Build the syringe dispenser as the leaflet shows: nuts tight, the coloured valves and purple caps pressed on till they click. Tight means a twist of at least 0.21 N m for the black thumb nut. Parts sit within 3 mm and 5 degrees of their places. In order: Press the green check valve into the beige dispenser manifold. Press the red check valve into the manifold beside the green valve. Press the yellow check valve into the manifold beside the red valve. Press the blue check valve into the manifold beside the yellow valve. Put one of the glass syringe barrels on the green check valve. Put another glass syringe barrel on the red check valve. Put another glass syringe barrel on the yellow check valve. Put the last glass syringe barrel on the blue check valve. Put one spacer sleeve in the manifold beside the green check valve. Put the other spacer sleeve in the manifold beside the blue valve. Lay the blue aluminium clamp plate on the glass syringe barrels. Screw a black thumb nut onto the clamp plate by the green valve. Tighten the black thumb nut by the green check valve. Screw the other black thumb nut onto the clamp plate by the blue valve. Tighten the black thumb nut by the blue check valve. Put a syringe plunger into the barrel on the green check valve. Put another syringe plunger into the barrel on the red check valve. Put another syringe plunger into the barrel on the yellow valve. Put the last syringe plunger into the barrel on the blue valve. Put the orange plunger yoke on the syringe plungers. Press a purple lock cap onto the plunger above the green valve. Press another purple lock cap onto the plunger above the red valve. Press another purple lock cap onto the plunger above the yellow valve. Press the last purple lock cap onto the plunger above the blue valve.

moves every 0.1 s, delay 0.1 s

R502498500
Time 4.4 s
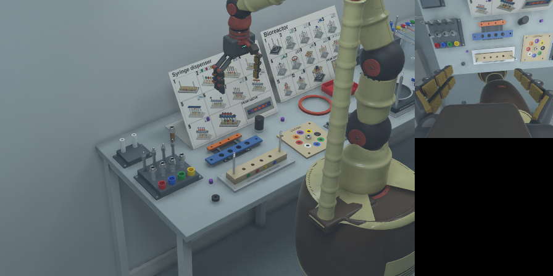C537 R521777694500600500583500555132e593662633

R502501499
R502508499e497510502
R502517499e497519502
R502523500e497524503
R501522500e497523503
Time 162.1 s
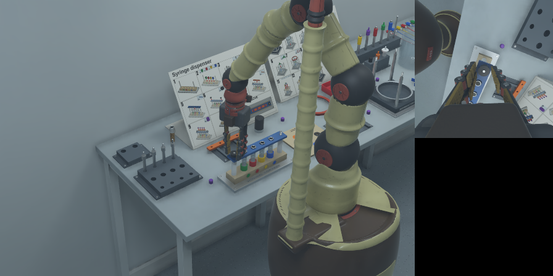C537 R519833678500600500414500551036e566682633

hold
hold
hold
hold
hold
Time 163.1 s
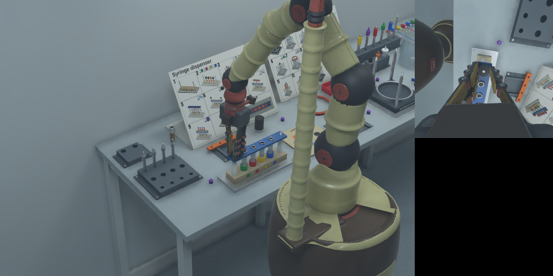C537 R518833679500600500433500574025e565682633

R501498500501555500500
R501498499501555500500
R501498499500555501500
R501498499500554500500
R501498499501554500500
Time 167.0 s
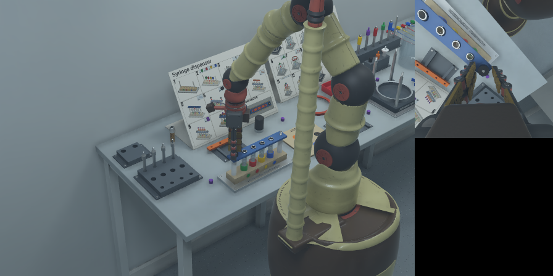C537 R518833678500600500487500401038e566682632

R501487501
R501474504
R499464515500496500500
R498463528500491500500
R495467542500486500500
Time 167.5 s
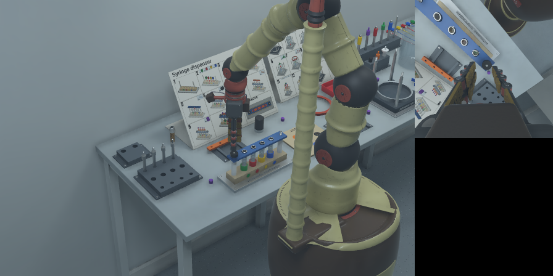C537 R518820684500600500493500400038e570679629

R493473550500483500500
R493477552500481499500
R494478550500480499500
R494478548501480500500
R495478548501480500500
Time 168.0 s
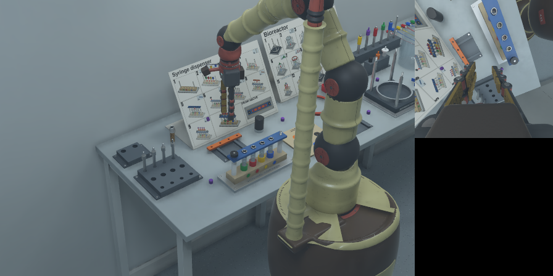C537 R514808710500600499526499403038e566681640

R495477550501481500500
R494478551500481500500
R494479550500483500500
R494480547501486500500
R496484537501491501500
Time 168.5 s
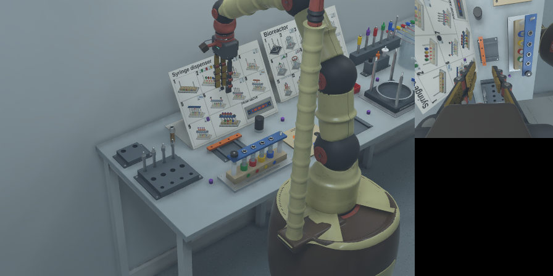C537 R511798736500600499555499416038e561686654

R498490525501494501500
R500495512
hold
hold
hold
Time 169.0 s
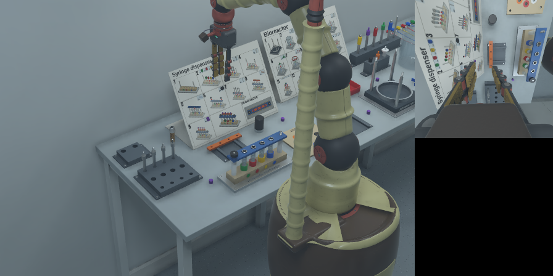C537 R510795743500600500559500419038e560687658

hold
hold
R500499499
hold
hold
hold
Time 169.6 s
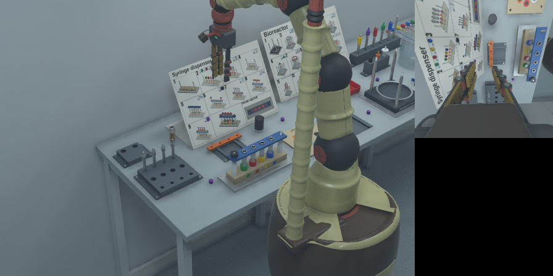C537 R510795742500600500559500419038e560687658

hold
B500497500
B501492500
B501486500
B501480500
B502474500
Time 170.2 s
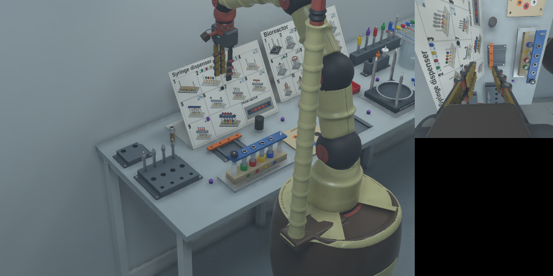C537 R514795746500600500559500419038e564688662

R503498500 B503468500
B503462501
B503457501
B503452500
B503447500
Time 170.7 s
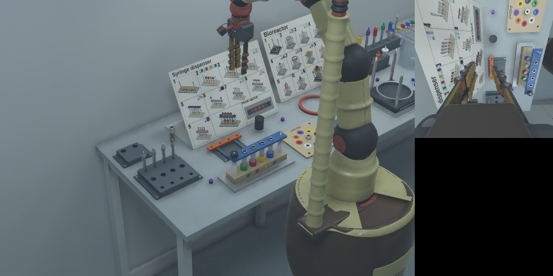C537 R530795758500600500559500419038e580687674

B504443500
B505439501
B505435501
B505431500
B505429500
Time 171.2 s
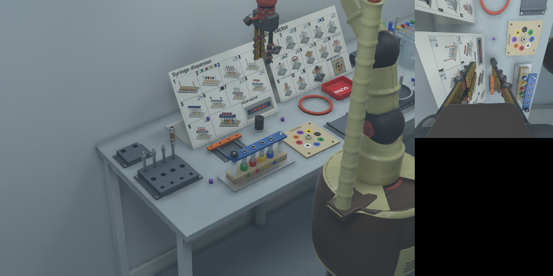C537 R555795778500600500559500419038e605688694

B505427500
B505425501
B505423501
B505422501
B505422500
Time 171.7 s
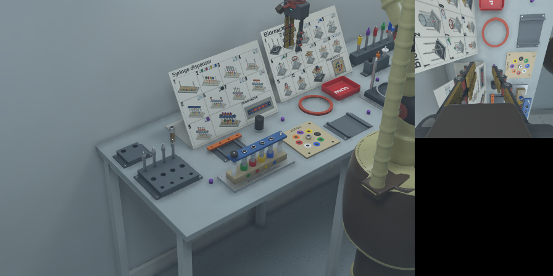C537 R585795801500600500559500420038e636687717

B506422500
B506423500
B506424501
B505425501
B505427501
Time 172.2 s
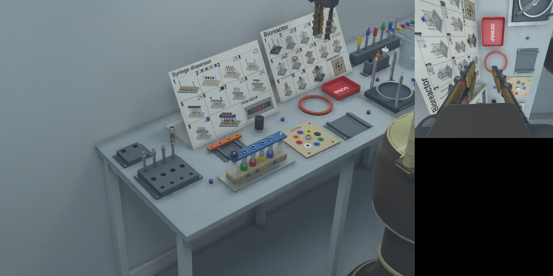C537 R616795826500600500560500420038e667687742

B505430500
B505433500
B504436500
B504439501
B504443501
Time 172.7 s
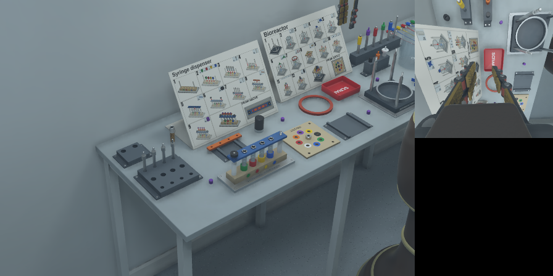C537 R643795847500600500560500420038e694687763

B504448500
B503453500
B503459500
B503464501
B502469500
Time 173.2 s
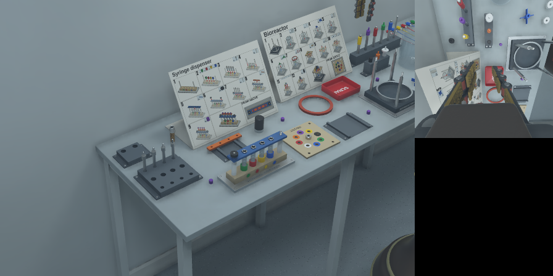C537 R662795862499600500560500420038e712687777

B501475500
B501481500
B501487500
B501493500
hold
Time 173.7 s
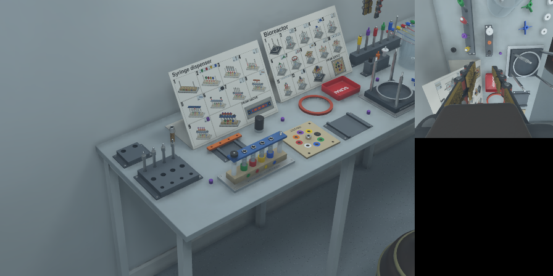C537 R669795867499600500560500420038e720687783

hold
hold
hold
hold
R501500501500499500500
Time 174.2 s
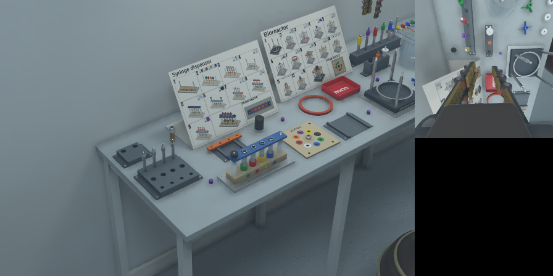C537 R668795867500600500560500420038e720687783

R497505508500495500500
R493511515500490500500
R491516520501485500500
R490517521501483500500
R491515519501482501500
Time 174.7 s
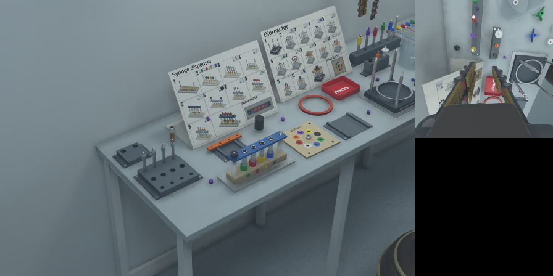C537 R664802875500600500574500433038e715693791

R492513517501481501500
R493513516501481501500
R493512515501481501500
R493513515501481501500
R493512514501481500500
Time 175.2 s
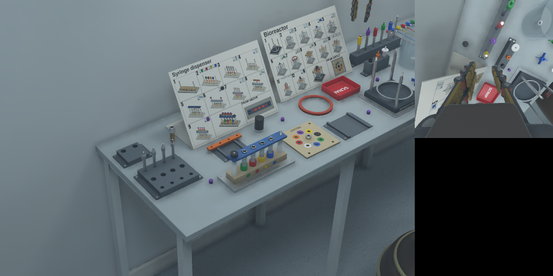C537 R660809883499600501592501461038e711701799

R494512513501482500500
R494512513501482501500
R495513512501482501500
R494513512501481501500
R494514511501481501500
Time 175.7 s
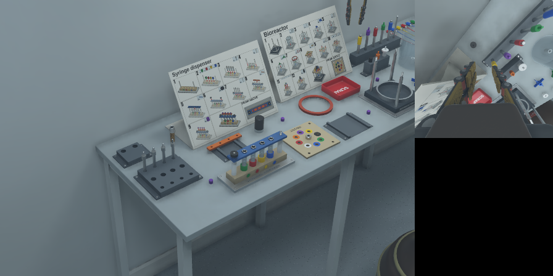C537 R656817890498600501600502494038e707708805

R494515512501481501500
R495515512501482501500
R495516511501482501500
R494517511501481501500
R494518511501481501500
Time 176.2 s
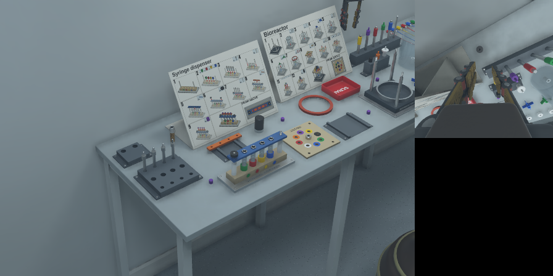C537 R653826897497600501596503527038e704716811

R494521511501482501500
R494524510501482501500
R494529509501482501500
R494534508500484501500
R494540506500490501500
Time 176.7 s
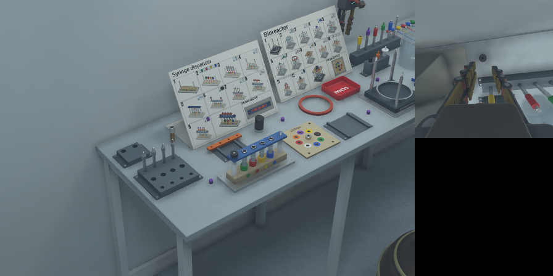C537 R649840902495600500583504556038e701728818

R495543504
R497536500
R499524499
R500509499
hold
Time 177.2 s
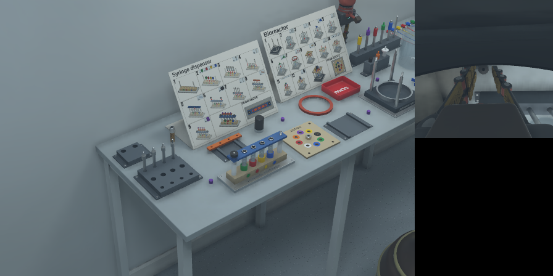C537 R647856904495600500581504559038e698739822

R501498499
hold
R501500499
R501505498
R501510496
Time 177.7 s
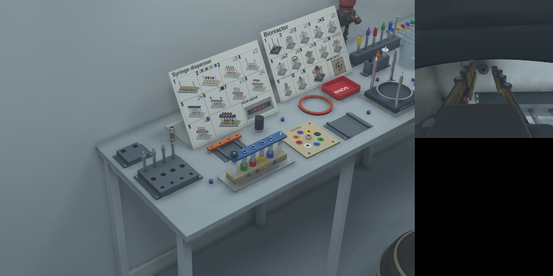C537 R647857904495600501581504559038e698739822

R501512496
R501508498
R501504499
hold
hold
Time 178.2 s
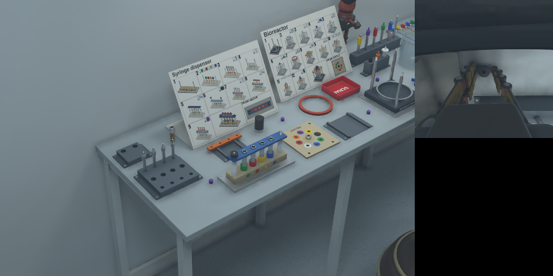C537 R647862903495600501581504559038e697741823

R501498499500500500462
hold
hold
hold
hold
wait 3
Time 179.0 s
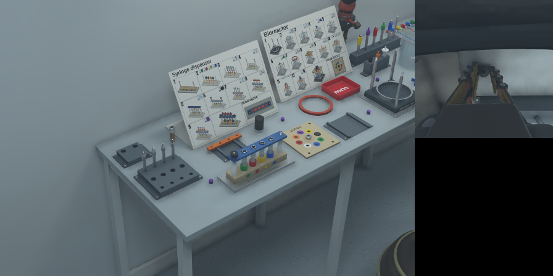C537 R647862903495600501581504559025e697741823

hold
hold
hold
hold
hold
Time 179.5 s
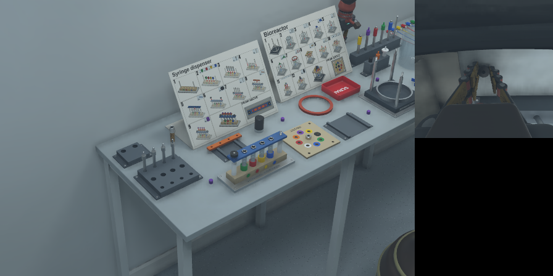C537 R647862903495600501581504559024e697741823

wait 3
R503485499
R504471499
R505454500
R507447498
R507441499
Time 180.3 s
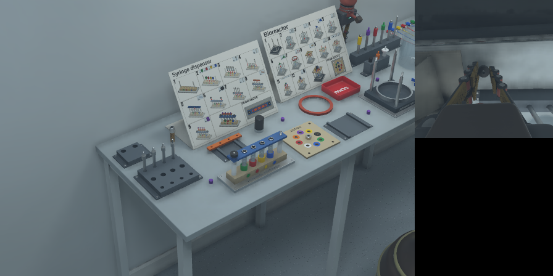C537 R648852903495600501581504559024e699734820

R507441499
R507440500
R507440499
R507440499
R506440498
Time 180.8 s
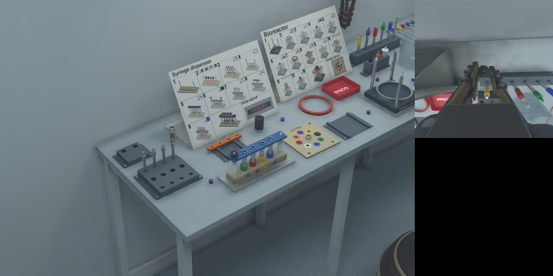C537 R651822902494600501581504559024e704719814

R504445493
R500452486500498500500
R492466471500495500500
R484479458500493499500
R479492449499492499500
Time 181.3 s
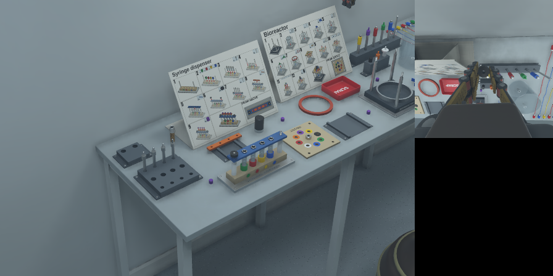C537 R650796894494600501578504563024e707704803

R476499447499491500500
R476504447499490500500
R477506447499490500500
R477505447499489500500
R477505447499488501500
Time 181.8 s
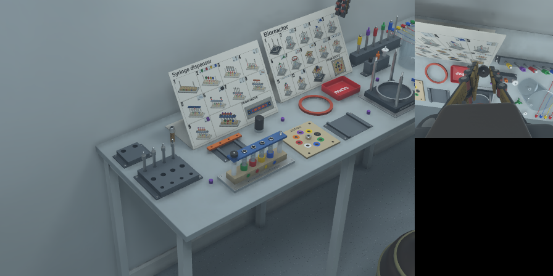C537 R637798867495600500566503575024e704696788

R478505447499487501500
R478506447499487500500
R477505447500487500500
R477505447500486500500
R478505447499486501500
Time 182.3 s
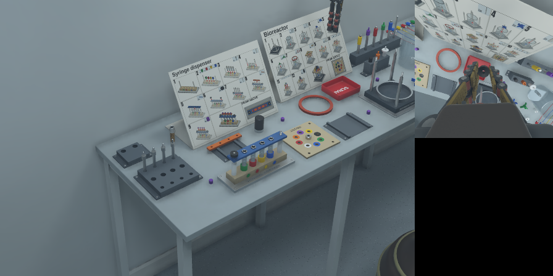C537 R625801843496600499550503587024e701693778

R477505448499486501500
R478505448499485500500
R477506447499485500500
R477505447499485501500
R477505447499485501500
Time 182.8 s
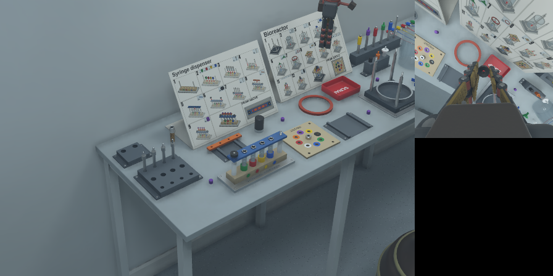C537 R611805813496600498523503597024e695691765

R478504448499485500500
R478505448499485500500
R477506448499485501500
R477506447500485501500
R477505447500485501500
